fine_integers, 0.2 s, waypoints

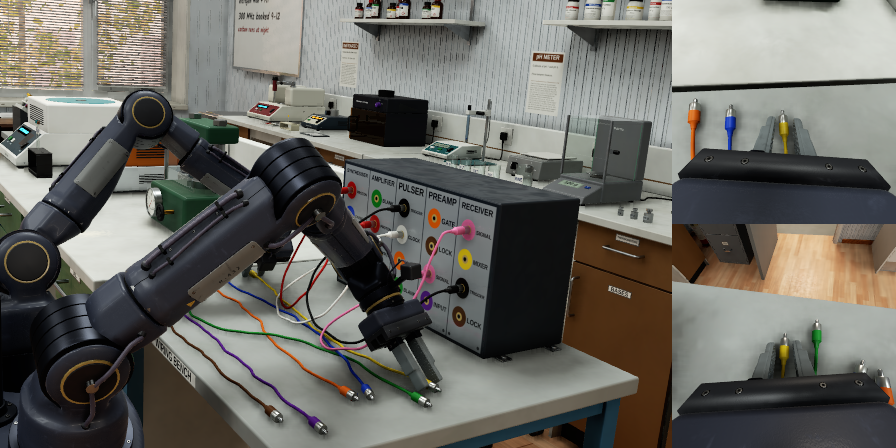R 558 -275 16, 20 -68 -70, -96 -28 0, 25. L 555 336 16, 10 70 -71, 99 -15 0, 25. Base. Camera -160 -1134 496, 52 83 -22, 85 -52 7
55776,-27532,1554,20314,-15242,8453,2467,55468,33648,1556,-19050,-16454,-7867,2471,0,0,0

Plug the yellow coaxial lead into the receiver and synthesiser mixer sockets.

55837,-27651,1390,20331,-15248,8448,0,55474,33615,1475,-19063,-16456,-7868,0,9,-2,0
